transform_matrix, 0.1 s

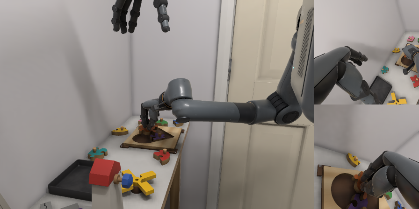R 565 -236 62, 24 -16 -96, 86 -41 29, 2, tips 17 36 123, 24 53 125, 6 56 125, -13 42 57. L 450 -2 403, 0 0 -100, -96 26 0, 96, tips 17 13 122, 29 -106 123, 6 -107 125, -18 -107 121. Base. Camera 181 509 376, 41 -87 -27, -91 -42 1
right matrix: 0.442 0.864 0.243 0.565 0.896 -0.414 -0.159 -0.236 -0.037 0.288 -0.957 0.062; gripper: 0.002; thumb: 0.017 0.036 0.123; index: 0.024 0.053 0.125; middle: 0.006 0.056 0.125; ring: -0.013 0.042 0.057
left matrix: -0.262 -0.965 0.002 0.450 -0.965 0.262 -0.002 -0.002 0.001 -0.002 -1.000 0.403; gripper: 0.096; thumb: 0.017 0.013 0.122; index: 0.029 -0.106 0.123; middle: 0.006 -0.107 0.125; ring: -0.018 -0.107 0.121
base: 0.000 0.000 0.000

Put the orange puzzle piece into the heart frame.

right matrix: 0.449 0.859 0.245 0.565 0.893 -0.424 -0.150 -0.236 -0.025 0.286 -0.958 0.057; gripper: 0.000; thumb: 0.017 0.043 0.121; index: 0.024 0.050 0.124; middle: 0.006 0.051 0.122; ring: -0.014 0.042 0.057
left matrix: -0.263 -0.965 0.002 0.450 -0.965 0.263 -0.003 -0.002 0.002 -0.002 -1.000 0.403
